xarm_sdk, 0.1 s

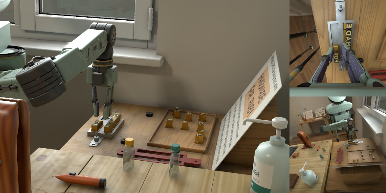R 519 40 64, 0 0 -100, 96 -27 0, 24. Base. Camera 635 -1395 585, 1 95 -31, 100 0 4
arm.set_servo_cartesian([519.3, 39.7, 63.7, 179.8, -0.2, 74.3])
arm.set_gripper_position(168)
base.move(0.0, 0.0, 0.0)

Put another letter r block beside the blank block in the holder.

arm.set_servo_cartesian([556.3, 28.8, 71.7, 179.8, -0.2, 58.8])
base.move(0.0, 0.1, 0.0)
